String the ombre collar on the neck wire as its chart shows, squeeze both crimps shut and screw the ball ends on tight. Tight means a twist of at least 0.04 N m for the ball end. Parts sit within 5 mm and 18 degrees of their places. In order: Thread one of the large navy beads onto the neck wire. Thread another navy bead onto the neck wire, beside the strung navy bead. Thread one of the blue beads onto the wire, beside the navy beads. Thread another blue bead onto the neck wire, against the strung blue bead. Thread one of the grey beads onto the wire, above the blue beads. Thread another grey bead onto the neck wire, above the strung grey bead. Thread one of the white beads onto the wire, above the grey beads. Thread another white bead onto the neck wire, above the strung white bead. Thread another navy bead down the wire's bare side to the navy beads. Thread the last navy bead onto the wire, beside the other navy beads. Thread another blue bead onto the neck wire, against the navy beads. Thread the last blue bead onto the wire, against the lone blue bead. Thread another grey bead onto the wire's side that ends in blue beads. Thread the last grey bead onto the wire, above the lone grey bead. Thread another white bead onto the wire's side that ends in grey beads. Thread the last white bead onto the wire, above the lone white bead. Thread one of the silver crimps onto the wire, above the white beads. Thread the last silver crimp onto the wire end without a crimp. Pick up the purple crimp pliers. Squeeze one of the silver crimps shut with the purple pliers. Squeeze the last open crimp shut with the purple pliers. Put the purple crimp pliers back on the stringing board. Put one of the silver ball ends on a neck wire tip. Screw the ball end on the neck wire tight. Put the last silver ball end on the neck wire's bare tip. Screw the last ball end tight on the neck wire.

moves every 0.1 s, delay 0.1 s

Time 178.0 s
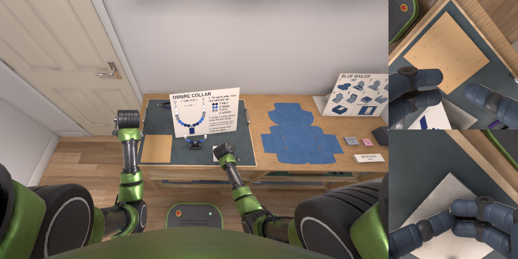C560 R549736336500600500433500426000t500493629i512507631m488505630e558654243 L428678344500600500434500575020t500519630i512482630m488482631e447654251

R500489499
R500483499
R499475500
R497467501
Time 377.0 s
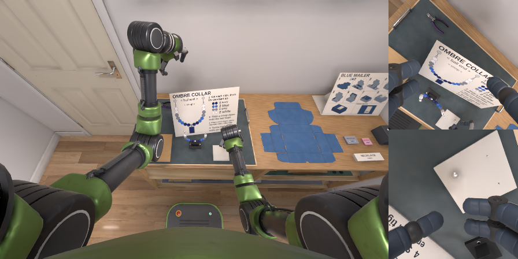C560 R548718353495600501461499408018t500482629i512518631m488517631e556654251 L478609390493591541581482555072t500545645i512457647m488456646e459630306

R503527492499496496500
R501515495500498499500
hold
hold
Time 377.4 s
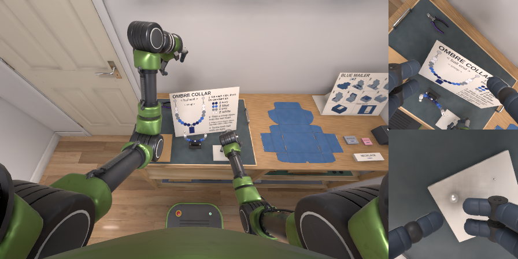C560 R549727351500600499466500406018t500482629i512518631m488517631e556654251 L478609390493591541581482555072t500545645i512457647m488456646e459630306

hold
R500506499
R500514499
R499520500
R499520500
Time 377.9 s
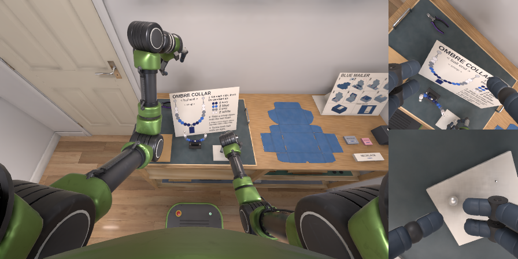C560 R549730351500600500466500406018t500482629i512518631m488517631e556654251 L478609390493591541581482555072t500545645i512457647m488456646e459630306

R499515500
R500509499
hold
hold
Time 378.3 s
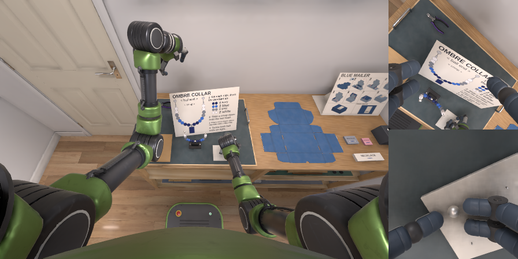C560 R549736351500600500466500406018t500482629i512518631m488517631e556654253 L478609390493591541581482555072t500545645i512457647m488456646e459630306

hold
R500501499t500505500i500495500m500495500
hold
Ri500495499m500495500
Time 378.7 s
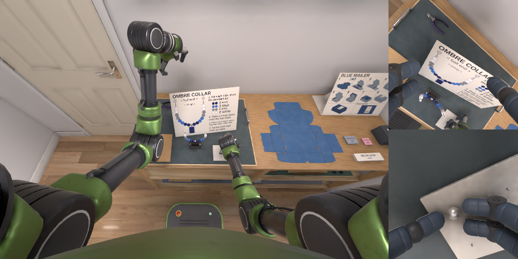C560 R549736351500600500466500406014t500484629i512515631m488515631e556654253 L478609390493591541581482555072t500545645i512457647m488456646e459630306

Rt500504501i500494500m500495500
Rt500504501i500495500m500495500
Rt500504501i500495500m500495500
Rt500499500i500500499m500495500
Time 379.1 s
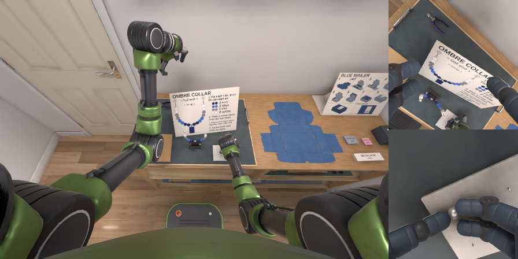C560 R549736351500600500466500406003t500489629i512510631m488509631e556654253 L478609390493591541581482555072t500545645i512457647m488456646e459630306

Rt500501500i500498499m500500499
Rt500503498i500497498m500500499
Rt500505498i500495498m500499499
Rt500504498
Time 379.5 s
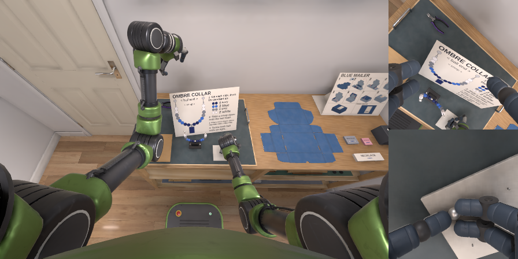C560 R549736351500600500466500406002t500490629i512510631m488507630e556654253 L478609390493591541581482555072t500545645i512457647m488456646e459630306

hold
hold
R500499498
R500497498
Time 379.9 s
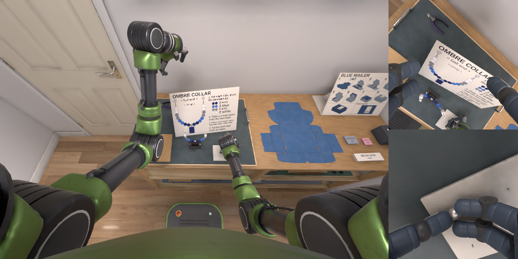C560 R549736351500600500466500406000t500491629i512510631m488506629e556654253 L478609390493591541581482555072t500545645i512457647m488456646e459630306

R500495499
R499492499
R499486499
R499480499
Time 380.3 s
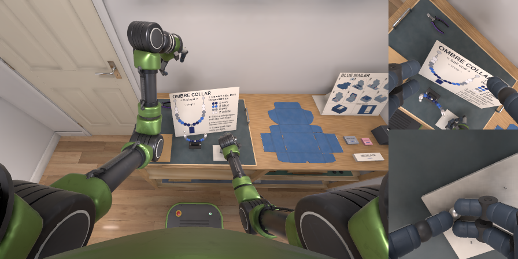C560 R549734351500600500466500406000t500491628i512510631m488506629e556654252 L478609390493591541581482555072t500545645i512457647m488456646e459630306

R497471500500497500500
R494461501500493500500
R488452502500489500500
R481446503500486500500i500495497
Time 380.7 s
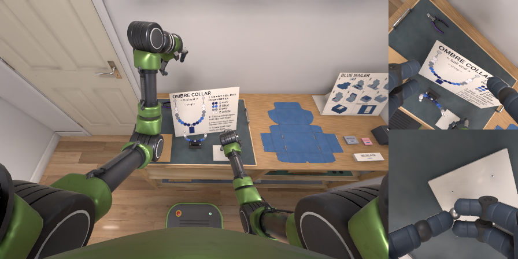C560 R548723351500600500471500404000t500491628i512510631m488506629e557654250 L478609390493591541581482555072t500545645i512457647m488456646e459630306

R473445505500485500500
R468446506500485500500
R463450507500486500500
R459455508499486500500
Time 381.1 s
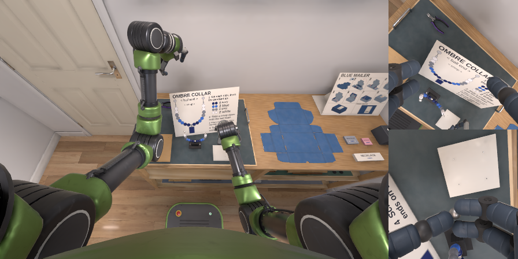C560 R538704353501600501489501401000t500491628i512510631m488506629e556654251 L478609390493591541581482555072t500545645i512457647m488456646e459630306

R456462509499486501500
R456470508499487501500
R461481506500490501500
R469490505500493500500
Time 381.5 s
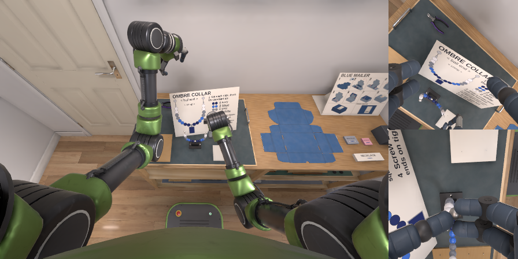C560 R523691356500600500506500400000t500491628i512510631m488506629e553653258 L479609390493591541581482555072t500545645i512457647m488456646e459630306

R482498503500496500500
R492503501
hold
hold
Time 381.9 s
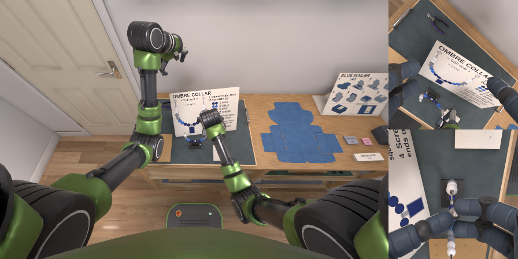C560 R516690357501600500511500401000t500491628i512510631m488506629e550652262 L479609390493591541581482555072t500545645i512457647m488456646e459630306

hold
Rt500502500i500494496
hold
R500500499
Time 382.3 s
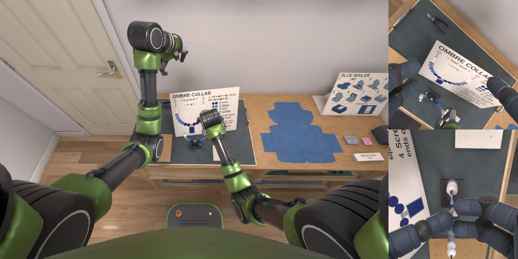C560 R516690357500600500511500401000t500491629i512510631m488506629e550652261 L478609390493591541581482555072t500545645i512457647m488456646e459630306

R501503500
R502507501
R503508501
R502506500
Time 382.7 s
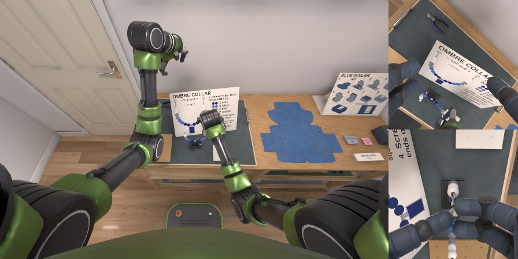C560 R517692358500600500511500401000t500491629i512510631m488506629e550652261 L479609390493591541581482555072t500545645i512457647m488456646e459630306

R501504500
R500503499
hold
R499501499t500502499i500498500
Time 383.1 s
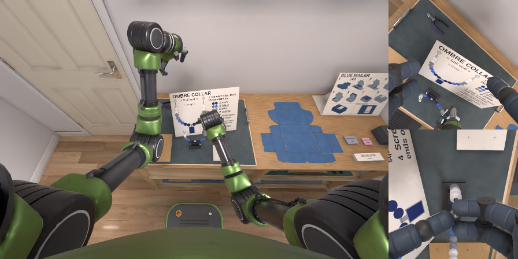C560 R517694358500600500511500401000t500492629i512508630m488506629e550652261 L478609390493591541581482555072t500545645i512457647m488456646e459630306

R499501499i500498500m500499500
Rt500503499
Rt500503498i500497499
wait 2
Rt500502499
Rt500498500i500501500m500503500
Rt500493501i500506501m500508501
Rt500492501i500508501m500510501
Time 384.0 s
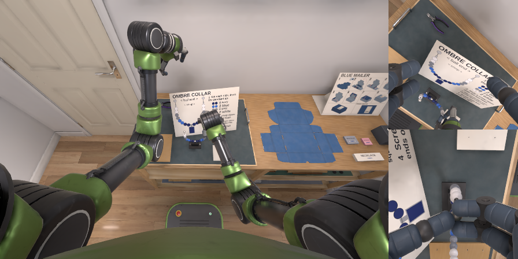C560 R517694358500600500511500401000t500492628i512508629m488505629e550652262 L478609390493591541581482555072t500545645i512457647m488456646e459630306

Rt500493501i500508502
hold
Rt500499500i500501500
hold
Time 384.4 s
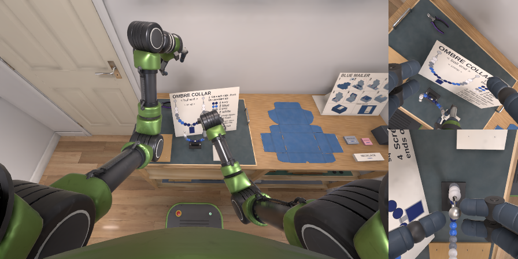C560 R517694358500600500511500401015t500484629i512516631m488515630e551652261 L479609390493591541581482555072t500545645i512457647m488456646e459630306

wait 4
R500500499498500500500
R501500499494500500500
R502501499487500499500
R503502500478501498500
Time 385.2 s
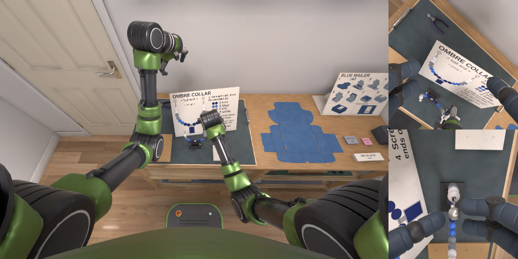C560 R517694358500600497511497401014t500484629i512515631m488515630e550652263 L479609390493591541581482555072t500545645i512457647m488456646e459630306

R504502500470502497500
R504501500467502497500
R504500498468502498500
R503499497475501498500
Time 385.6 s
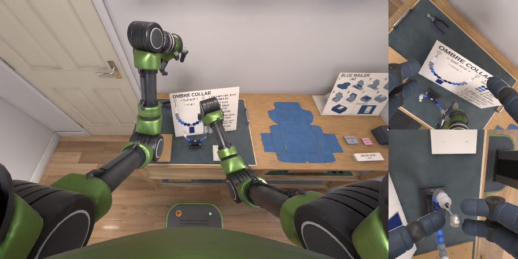C560 R518696358503594465508465407014t500484629i512515631m488515630e546647279 L479609390493591541581482555072t500545645i512457647m488456646e459630306

R503498497483501499500
hold
R501499498497500500500
hold
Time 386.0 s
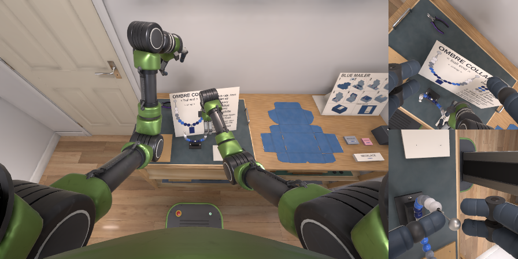C560 R519695356504582443506442418014t500484629i512515631m488515630e543641290 L479609390493591541581482555072t500545645i512457647m488456646e459630306

hold
hold
hold
R500499500
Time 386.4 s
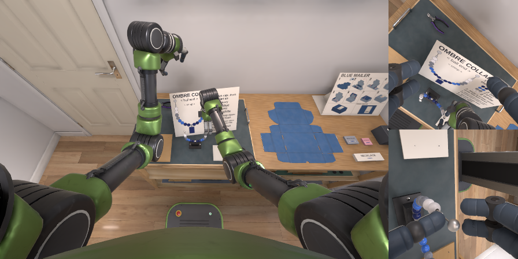C560 R519695356504581442507442419014t500484629i512515631m488515630e543640291 L479609390493591541581482555072t500545645i512457647m488456646e459630306

R500499501t500504500i500496500m500496500
Rt500505500i500495500m500495500
Rt500505500i500495500m500495500
Rt500505500i500495500m500495500
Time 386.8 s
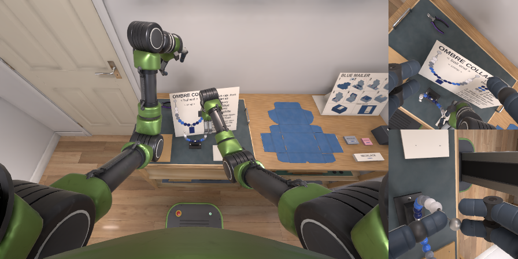C560 R519695357504581442507442419009t500487629i512513631m488513631e543640291 L479609390493591541581482555072t500545645i512457647m488456646e459630306

Rt500499500i500495500m500501500
Rt500499500i500495500
Rt500502499i500500499m500498499
Rt500505498i500500499m500495498
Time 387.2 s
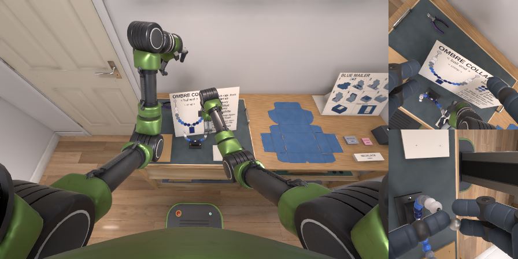C560 R519695357504582442507442419005t500488630i512507631m488512631e543640291 L479609390493591541581482555072t500545645i512457647m488456646e459630306

Rt500507497i500499498m500494498
Rt500506497
R501499499500503500500i500498499m500494497
R501499498500513500500m500493497
R501499497500527500500
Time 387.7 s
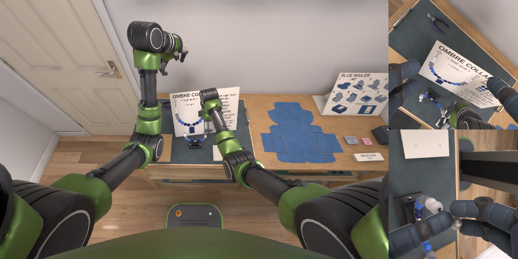C560 R519695357503581442505442419001t500491629i512505629m488512631e543640291 L479609390493591541581482555072t500545645i512457647m488456646e459630306

R501499497500542500500
R500499496500552500500
R500499496500560500500
R499499496500563500500
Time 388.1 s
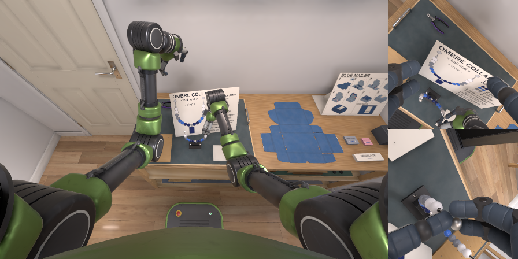C560 R518695356473582449463442428000t500491629i512505629m488512631e547642288 L479609390493591541581482555072t500545645i512457647m488456646e459630306

R498499496500565500500
R497499497500565500500
R497499497499566500500
R497499498499566500500
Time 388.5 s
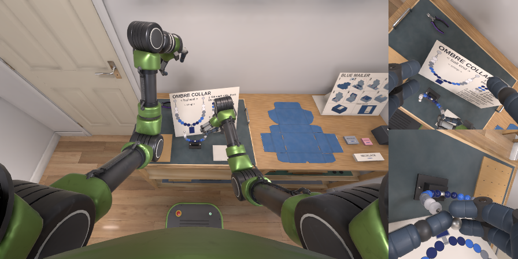C560 R517695356444582485422442478000t500491629i512505629m488512632e551648277 L478609390493591541581482555072t500545645i512457647m488456646e459630306

R497500499499566500500
R497500500500565500500
R497499501500565500500
R497499501500565500500
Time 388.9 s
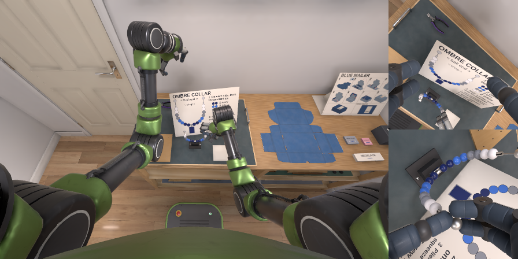C560 R516695357451582531431442543000t500491629i512505629m488512632e552652266 L478609390493591541581482555072t500545645i512457647m488456646e459630306

R498499502500566500500
R499499502500566500500t500504498m500493496
R499500502500566500500
R500500502500566501500
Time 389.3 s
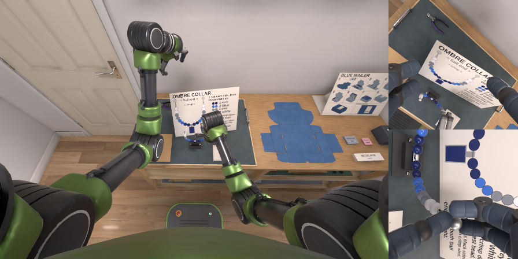C560 R516695359489581557484442580000t500491629i512505629m488512631e551652261 L479609390493591541581482555072t500545645i512457647m488456646e459630306

R500499502500566501500
R501499502500566501500
R502499502500566500500
R502499501500566500500
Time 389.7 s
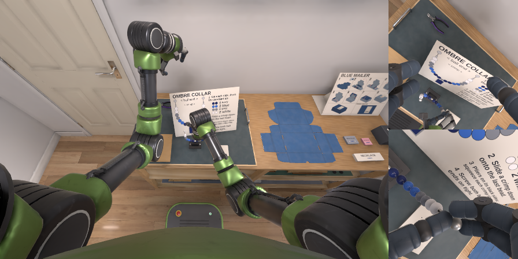C560 R517695360535581547549442565000t500491629i512505629m488511631e546651267 L479609390493591541581482555072t500545645i512457647m488456646e459630306

R503499501500566500500
R503499500500565500500
R504499499500565500500
R504499499501565500500
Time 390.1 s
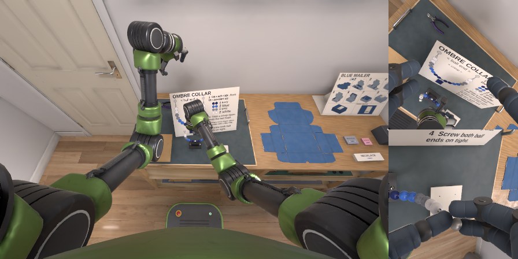C560 R519695360558581506581442509000t500491629i512505629m488511631e540646279 L479609390493591541581482555072t500545645i512457647m488456646e459630306

R504499498501564500500
R503498498501561501500t500503499m500494497
R503498497501553501500t500501500m500498499
R502499497501542500500t500499500i500501500m500501500
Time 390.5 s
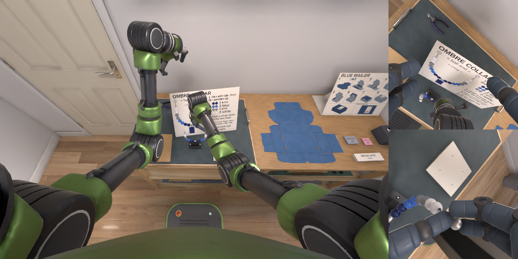C560 R520695358545581463563442449001t500490629i512505629m488511631e539641289 L479609390493591541581482555072t500545645i512457647m488456646e459630306

R501499497500526500500t500498499i500502500m500502500
R500499498500510500500t500497499i500504500m500503499
R500499498500490500500t500496499i500505500m500504499
R500499499500474500500t500497500
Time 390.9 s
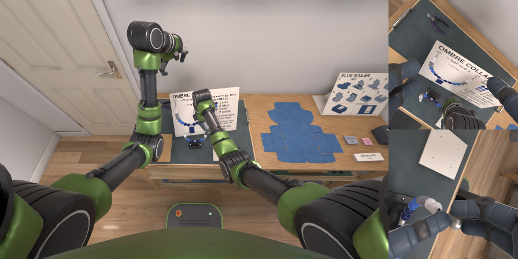C560 R519695358532581452546442433006t500488629i512507628m488514631e540639291 L478609390493591541581482555072t500545645i512457647m488456646e459630306

R499499500500458500500i500505501m500501500
R497499500500447500500t500499501i500504502m500499500
R497499500500440500500i500504502m500498500
R497500499500436500500
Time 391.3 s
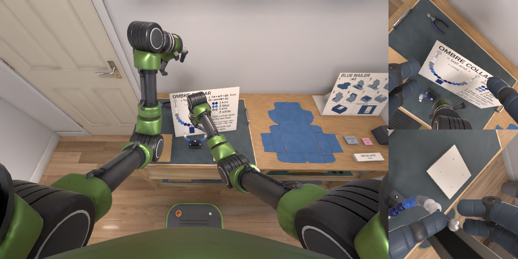C560 R520695358553581475574442466012t500485629i512513630m488516631e539641288 L479609390493591541581482555072t500545645i512457647m488456646e459630306

R497499499500435500500t500499500
R497500498500434500500
R497500498500435500500
R498500497500435500500
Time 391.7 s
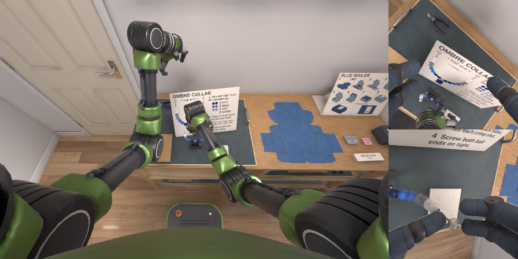C560 R519695359554581522575442530013t500484629i512514631m488515631e541646277 L479609390493591541581482555072t500545645i512457647m488456646e459630306

R498499497500435500500
R498499497500434500500
R499500496500434500500
R499500496500434500500
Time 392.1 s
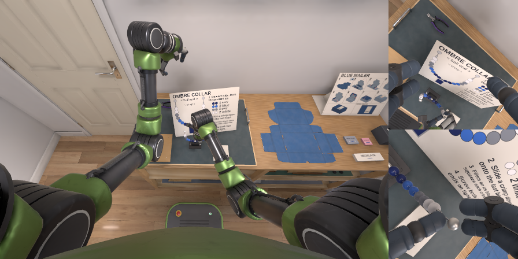C560 R517695360520581555529442576013t500484629i512514631m488515631e547651266 L479609390493591541581482555072t500545645i512457647m488456646e459630306

R500500496500434499500
R500499496500435499500
R501499496500435499500
R502500496500434500500
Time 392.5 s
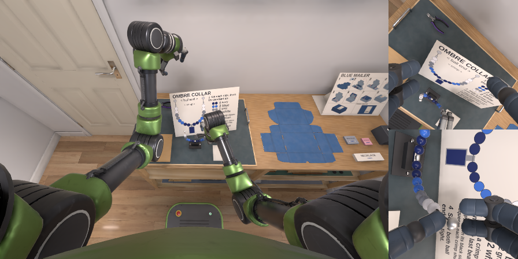C560 R516695359474581552464442573013t500484629i512514631m488515631e551653261 L478609390493591541581482555072t500545645i512457647m488456646e459630306

R502500496500434500500
R503499497500434500500
R503499497500434499500
R503499498500434499500
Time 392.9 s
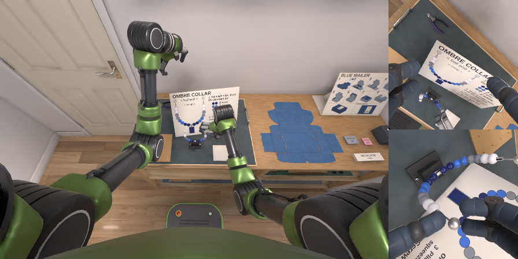C560 R516695357444581516422442523013t500484629i512514631m488515631e552651267 L478609390493591541581482555072t500545645i512457647m488456646e459630306

R503499499500434499500
R503499500500434500500
R503499500501435500500
R503499501501435500500
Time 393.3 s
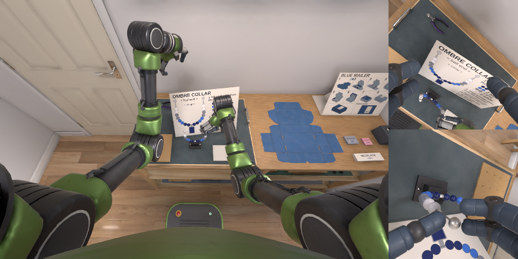C560 R517695356450581469431442458013t500484629i512514631m488515631e550647279 L478609390493591541581482555072t500545645i512457647m488456646e459630306

R502499501501436500500
R501499502501439500500t500504500i500496500m500495500
R501499502501447500500t500505500i500495500
R501500502500458500500t500505500i500495500m500494500
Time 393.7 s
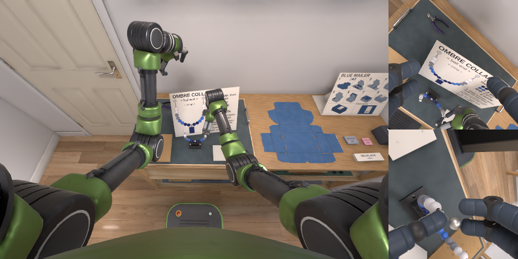C560 R519695356487581443482442421009t500486629i512513631m488513631e546642289 L479609390493591541581482555072t500545645i512457647m488456646e459630306

R501500501500474500500i500495500m500497500
Rt500499500i500495500m500500499
Rt500501500i500498500m500498499
Rt500503498i500500499m500496498
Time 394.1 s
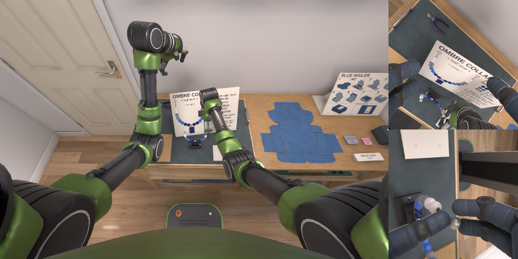C560 R519695357504581442506442419004t500488630i512507631m488511631e543640292 L479609390493591541581482555072t500545645i512457647m488456646e459630306

Rt500506497i500499498m500495498
R500499498500502500500t500506496i500498498m500494497
R500499498500513500500
R501499497500527500500
R501499497501542500500t500504498
